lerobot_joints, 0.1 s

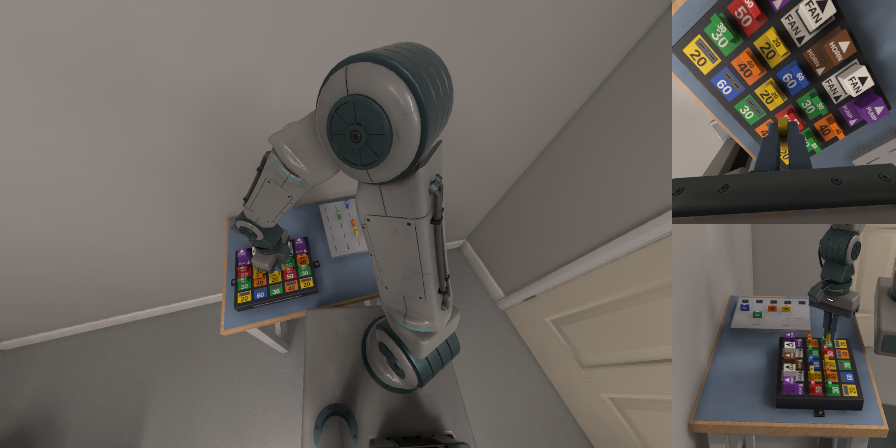R joints -31 20 25 129 -15 34 -3, 290 298 110, 0 0 -100, 94 -35 0, 8. Torso joints 507. Camera -3 147 709, 59 -3 -81, -5 -100 0
{"j1.pos": -30.7, "j2.pos": 19.7, "j3.pos": 24.7, "j4.pos": 129.0, "j5.pos": -15.0, "j6.pos": 33.6, "j7.pos": -3.0, "grip.pos": 7, "t1.pos": 507.3}

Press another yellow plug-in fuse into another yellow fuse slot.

{"j1.pos": -36.5, "j2.pos": 23.7, "j3.pos": 27.6, "j4.pos": 123.3, "j5.pos": -18.4, "j6.pos": 36.6, "j7.pos": -5.0, "grip.pos": 0, "t1.pos": 507.3}
